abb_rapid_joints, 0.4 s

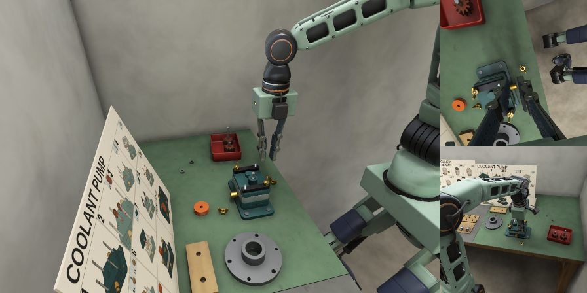R joints -8 9 -27 108 4 63 72, 428 -122 117, 1 0 -100, -100 5 -2, 18. Torso joints 242. Base. Camera 687 426 522, -19 -82 -54, -97 23 -2
MoveAbsJ [-7.6,8.7,-27.1,108.2,4.4,63.3,71.5], vmax, fine, tool0;
g_MoveTo 18.0;
Set_torso [242.1];
Set_base [0.0,0.0,0.0];

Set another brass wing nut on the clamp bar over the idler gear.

MoveAbsJ [-4.5,10.1,-24.6,118.2,5.1,52.5,46.0], vmax, fine, tool0;
Set_base [-0.1,0.0,0.0];
